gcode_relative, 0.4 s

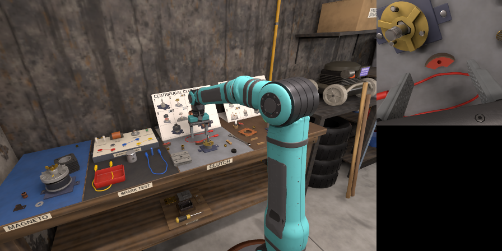R 657 155 66, 0 0 -100, -11 99 0, 74. Base. Camera -311 360 583, 90 -13 -42, -18 -98 -6

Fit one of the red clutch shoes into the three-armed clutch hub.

G91 G1 X0.0 Y-0.2 Z-42.3 A-0.1 B0.1 C0.1 S61.5
